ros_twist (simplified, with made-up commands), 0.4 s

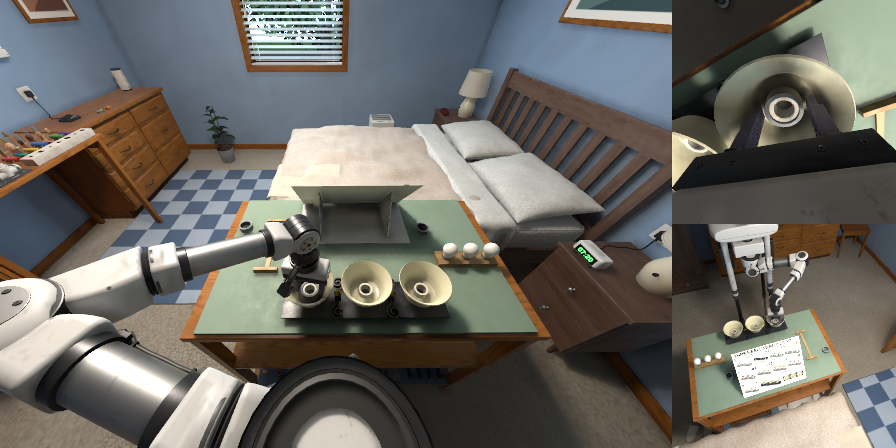R 564 72 93, 0 0 -100, 20 98 0, 59. Base. Head 0 45. Camera 251 0 657, 71 0 -71, 0 -100 0

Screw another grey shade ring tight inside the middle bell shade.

twist: {linear: {x: 0.053, y: 0.057, z: 0.144}, angular: {x: 0.00, y: 0.05, z: 0.70}}
gripper: {position: 0.059}
cmd_vel: {linear: {x: 0.000, y: 0.000}, angular: {z: 0.000}}
head: {pan: 0.00, tilt: 0.00}
